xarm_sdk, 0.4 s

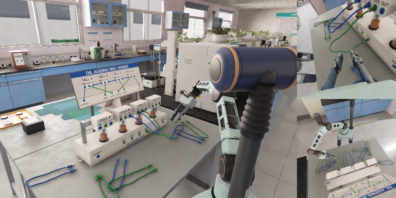R 582 -90 170, -7 71 -70, 100 10 1, 30. Base. Camera -347 589 727, 83 -43 -34, -45 -89 2
arm.set_servo_cartesian([582.1, -90.4, 170.4, 179.6, -45.5, 95.9])
arm.set_gripper_position(183)
base.move(0.0, 0.0, 0.0)

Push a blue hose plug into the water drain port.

arm.set_servo_cartesian([582.0, -90.2, 170.5, 179.6, -45.5, 95.9])
base.move(68.2, -52.9, 0.0)
